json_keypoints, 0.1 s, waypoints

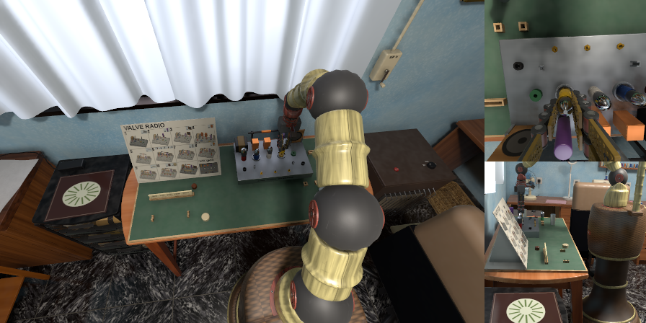R 655 -180 142, -1 0 -100, 11 99 0, 23. Base. Camera 52 173 959, 56 -13 -82, -23 -97 0
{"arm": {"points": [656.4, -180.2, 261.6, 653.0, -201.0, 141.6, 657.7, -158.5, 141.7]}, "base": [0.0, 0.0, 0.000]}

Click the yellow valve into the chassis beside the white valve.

{"arm": {"points": [656.4, -179.7, 254.5, 653.9, -197.1, 134.5, 657.9, -162.1, 134.5]}, "base": [0.6, 0.0, 0.000]}
